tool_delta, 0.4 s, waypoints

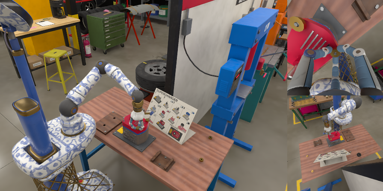R -34 949 1036, 0 100 0, -42 0 -91, 19, tips 0 -17 145, 17 4 145, -16 11 146. Base. Camera 1124, 0 55 83, 100 0 0

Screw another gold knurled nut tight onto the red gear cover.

R500500498500500499487t500499500i500501500m498500500 B500500500
